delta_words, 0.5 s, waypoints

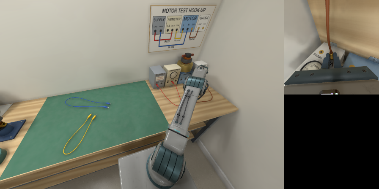R 555 547 818, 34 71 61, -79 57 -23, 12. Base. Camera 609, 0 70 72, 100 0 0

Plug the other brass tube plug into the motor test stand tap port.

R up 1 near 2 tipaway 0 open 12 B500500500
